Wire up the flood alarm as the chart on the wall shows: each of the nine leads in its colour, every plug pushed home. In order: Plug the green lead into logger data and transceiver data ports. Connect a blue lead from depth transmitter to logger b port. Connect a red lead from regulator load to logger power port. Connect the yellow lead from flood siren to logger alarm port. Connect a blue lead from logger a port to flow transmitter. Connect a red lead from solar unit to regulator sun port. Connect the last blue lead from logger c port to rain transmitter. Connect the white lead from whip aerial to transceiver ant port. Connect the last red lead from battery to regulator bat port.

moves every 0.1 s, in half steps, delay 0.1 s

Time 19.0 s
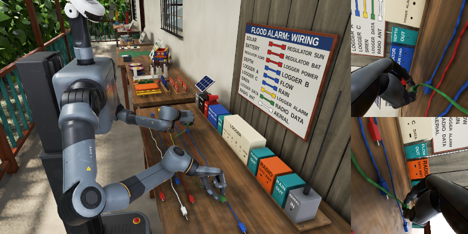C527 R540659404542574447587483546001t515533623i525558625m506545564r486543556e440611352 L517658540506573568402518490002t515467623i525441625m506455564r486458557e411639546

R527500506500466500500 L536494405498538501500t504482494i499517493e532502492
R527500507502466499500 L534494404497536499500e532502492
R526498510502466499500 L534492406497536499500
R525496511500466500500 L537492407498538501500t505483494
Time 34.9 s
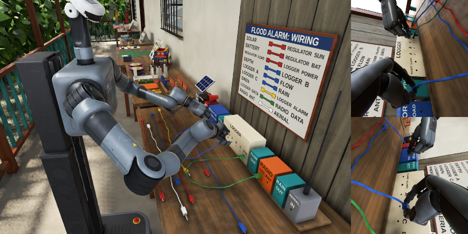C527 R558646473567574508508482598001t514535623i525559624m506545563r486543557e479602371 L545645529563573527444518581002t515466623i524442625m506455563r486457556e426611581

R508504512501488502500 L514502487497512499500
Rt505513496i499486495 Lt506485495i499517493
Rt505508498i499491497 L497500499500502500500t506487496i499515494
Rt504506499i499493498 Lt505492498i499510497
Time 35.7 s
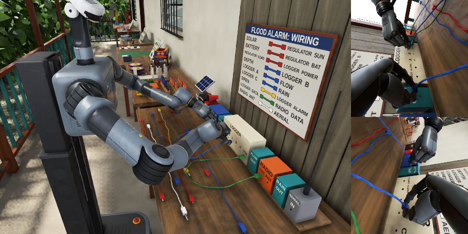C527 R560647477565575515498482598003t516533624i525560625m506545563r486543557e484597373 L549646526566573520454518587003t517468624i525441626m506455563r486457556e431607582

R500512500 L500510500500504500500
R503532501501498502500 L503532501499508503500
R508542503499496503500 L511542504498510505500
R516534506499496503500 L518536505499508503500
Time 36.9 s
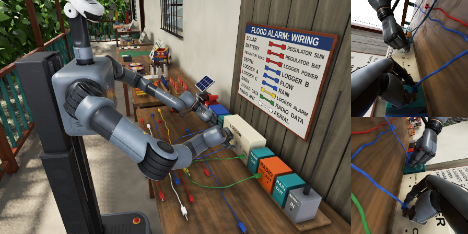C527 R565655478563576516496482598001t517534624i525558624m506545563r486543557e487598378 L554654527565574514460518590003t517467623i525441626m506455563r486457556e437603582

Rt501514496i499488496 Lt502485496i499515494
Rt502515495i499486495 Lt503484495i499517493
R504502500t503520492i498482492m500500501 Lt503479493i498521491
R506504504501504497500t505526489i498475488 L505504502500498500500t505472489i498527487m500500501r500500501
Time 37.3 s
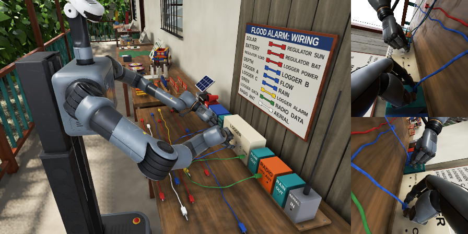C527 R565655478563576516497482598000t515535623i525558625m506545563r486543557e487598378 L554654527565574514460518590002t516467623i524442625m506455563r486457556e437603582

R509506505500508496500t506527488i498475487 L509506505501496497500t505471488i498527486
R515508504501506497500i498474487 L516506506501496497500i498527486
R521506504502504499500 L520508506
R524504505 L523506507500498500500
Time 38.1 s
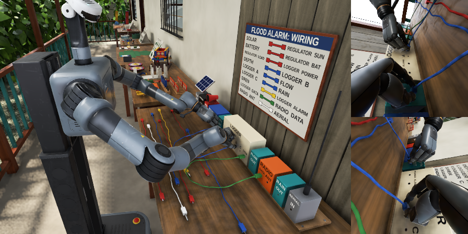C527 R567656479565574514501481598000t513535623i524558624m506545564r486543557e486602381 L555655527565574516458518589001t514466623i524443625m506455564r486457557e438606581

hold
R512504501t505516495i499485494 L513504505t503484495i499516493
R504502500t501501500i500498500 L505502502t500499500i500502500
R502500499t500499500i500501500 L503502501t500501500i500499500
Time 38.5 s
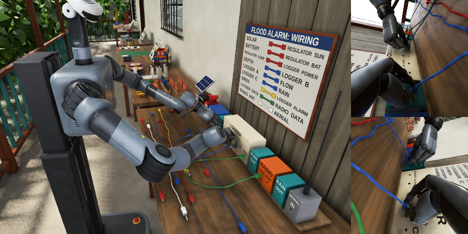C527 R567656479565574514501481598001t513535623i525559625m506545564r486543557e486602381 L555655527565574516457518589002t514467623i524443625m506455564r486457557e438606581

R500498500t500499500i500501500 L498500501t500501500i500499500
R499496498t500499499i500502499 L496496500t500502499i500499499
R495490498t500498500i500502500 L493490499t500502500i500498500
R488478497t501494500i500506499m500499504r500499503 L488478497t502507500i501493499m500501504r500501503
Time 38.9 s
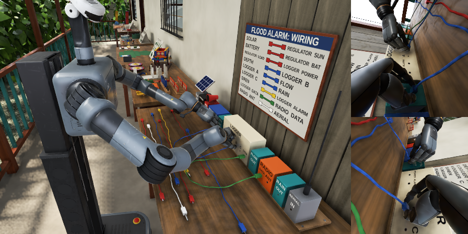C527 R567655479565574514501481598004t513533623i525562625m506545564r486543557e485602380 L555654527566574516457518589005t514469623i525440625m506455564r486457557e437606581

R480468496t502494501m500500506r500498506 L479464496t502505500i501493499m500500506r500502506
R472462491500504500500t503496501i500503500m500500506r500497507 L468456506500494500500i500495500m500500506r500502507
R465462485498508501500m500500506r500499506 L458460519500488500500t501500500i500499500m500500506r500501506
R468476482498518501500m500499505r500500504 L455478536500478500500m500501505
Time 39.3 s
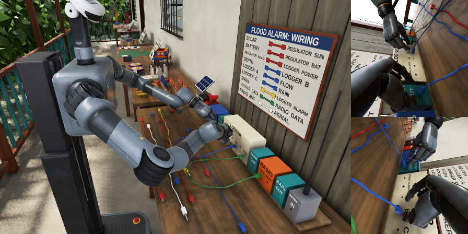C527 R561647476566575511504482598012t516527624i525566625m506544571r487540564e482601374 L548645529565574519454518587014t516474623i525433625m506456571r487459564e430604585

R472492482500528500500r500500503 L457496550500468500500r500500502
R477504482500534500500m500500502 L460508557500464500500m500500502
R478506481499534498500r500500501 L461510559502464499500
R478508481499534498500 L461510559502464499500t501500500
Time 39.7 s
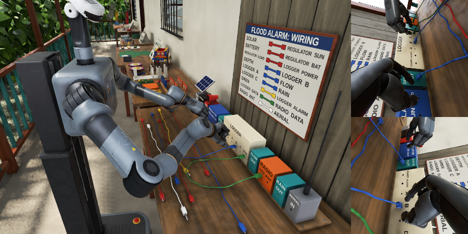C527 R556646472566575498523482596012t516527624i525566625m506544574r487540567e476609374 L540646540559574532436518575012t516474623i525434625m506456574r487459566e419609583

R478510481499534498500 L460510557502462499500r500500501
R478508481500534500500 L460508557502462499500
R480508480500534500500 L461510559500462500500
R479510483499536498500 L461510559500462500500
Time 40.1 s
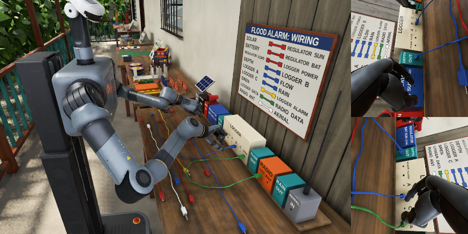C527 R552648467564575482546482587012t516527624i525566625m506544575r487540567e468619377 L530647553548573548418518555012t517474623i525434625m506456575r487459567e407616578

R479508483499534498500 L460510557502464499500e462518478
R478508481498534501500e486522524 L460510557503464501500e466516478
R480508480498534501500 L461510559501464502500e469518475
R480508480497534499500 L463510558500464500500e473516475
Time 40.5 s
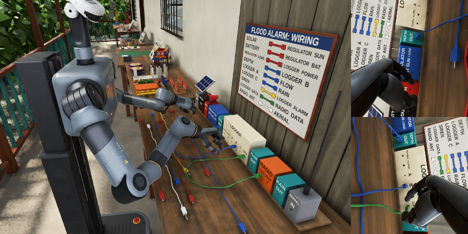C527 R547650463558574466567482572012t516527624i525566625m506544575r487540567e464626382 L520649566534573559407518531012t517474623i525434625m506456575r487459567e398620573

R478510481499534498500 L461510559502464499500
R478510481500534500500 L462510561503462501500
R480510480498534501500 L461510559501462502500
R480508480498534501500 L461508559500464500500
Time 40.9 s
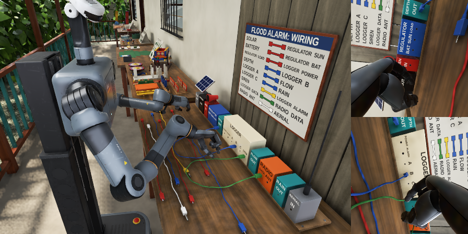C527 R542652458547574452583482553012t516527624i525566625m506544575r487540567e461630388 L511651579516573566402518504012t517474623i525434625m506456575r487459567e392623568

R480508480498532501500 L462510561502464499500
R479508479500532500500 L462510561502464499500
R481508478500534500500 L461508559501464502500e497508488
R481508478497534499500 L461508559501464502500e501506493
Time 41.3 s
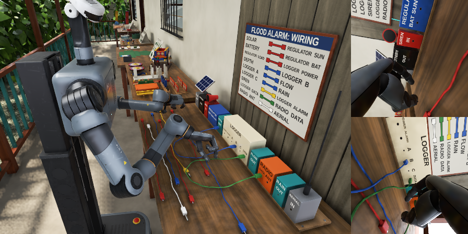C527 R538653453534574442593482531012t516527624i525566625m506544575r487540567e458633394 L501654592498573568404518478012t517474623i525434625m506456575r487459567e390626563

R482508480497534499500 L464508558500466500500
R482508480500532500500 L469508549500472500500
R483506481500530500500 L477504537503478501500
R488504488498518501500 L487502521
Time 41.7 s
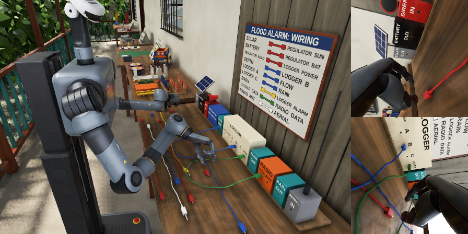C527 R533655448519574435598481507012t516527624i525566625m506544575r487540567e456636400 L492655603483573566412518457012t517474623i525434625m506456575r487459567e390628561

R497502497498506501500 L498500505500496500500
hold
hold
L510496483500510500500
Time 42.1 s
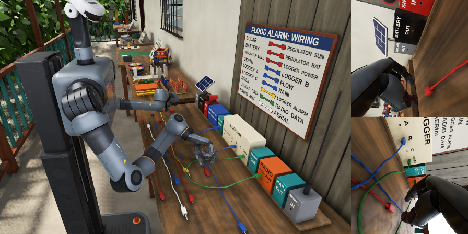C527 R532655447515573433598481502012t516527624i525566625m506544575r487540567e456636402 L491655605480573565413518453012t517474623i525434625m506456575r487459567e391628560

L524490465500520500500
L534486450500528500500
L539484441500534500500
L543484435500538500500e502488519
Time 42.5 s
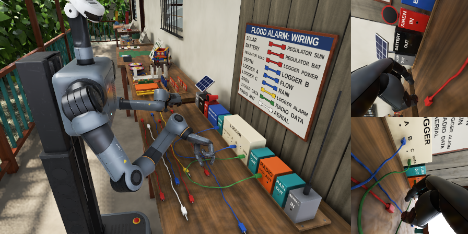C527 R532655447515573433598482502012t516527624i525566625m506544575r487540567e456636402 L498653597491573568407518468012t517474623i525434625m506456575r487459567e391628561

L545486434500538500500e508486523
L546486436500538500500
L546486436499538498500
L544486437497538499500
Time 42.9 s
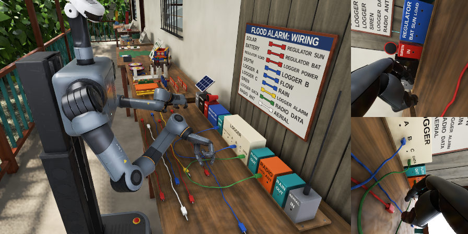C527 R532655447515573433598482502012t516527624i525566625m506544575r487540567e456636402 L509650583510573568402518495012t517474623i525434625m506456575r487459567e392625565

R499500498 L546486436498538501500
L546488436500538500500
L544492437499538498500
L544492437497538499500
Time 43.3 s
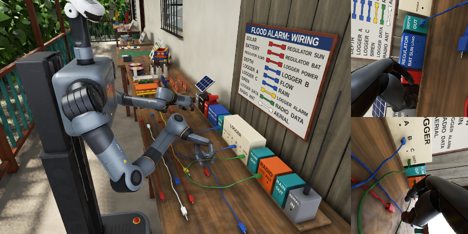C527 R532655447515573433598482502012t516527624i525566625m506544575r487540567e456636402 L520647569529573562404518523012t517474623i525434625m506456575r487459567e397623570

L545494438498536501500
L545494438500536500500
L547494438500538500500
L547496438497538499500
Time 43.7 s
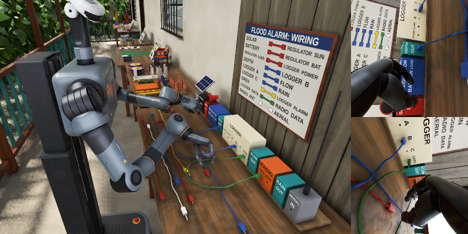C527 R532655447515573433598482502012t516527624i525566625m506544575r487540567e456636402 L531646555544573552414518548012t517474623i525434625m506456575r487459567e405620574

L546498440497538499500
L545498438498538501500
L547500438500538500500
L547500439500538500500
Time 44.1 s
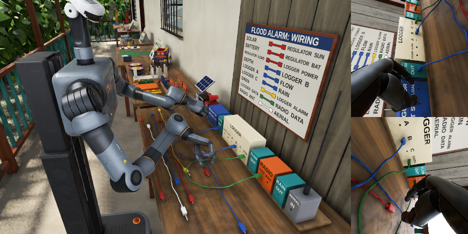C527 R532655447515573433598482502012t516527624i525566625m506544575r487540567e456636402 L542645541557573537431518571012t517474623i525434625m506456575r487459567e417616579

L545500443498536501500
L538498452498530501500
L528500465498524501500
L515500480
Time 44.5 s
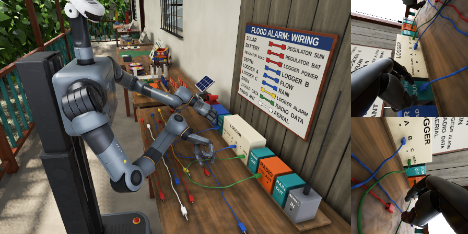C527 R532656447515573433598482502012t516527624i525566625m506544575r487540567e456636402 L551645529564573522451518585012t517474623i525434625m506456575r487459567e430608582

hold
hold
L500498500
L502500499
